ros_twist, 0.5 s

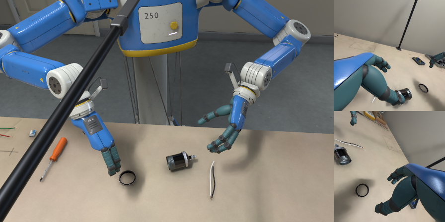R 577 -268 124, 0 0 -100, 94 34 0, 72, tips 15 3 124, 22 91 126, 4 90 125. L 574 12 128, -5 -83 -55, -100 6 1, 80, tips 15 0 125, 21 -94 125, 4 -94 126. Base. Camera 1058 -235 742, -69 19 -70, 27 96 0

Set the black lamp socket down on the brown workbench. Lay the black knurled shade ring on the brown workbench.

finished: true
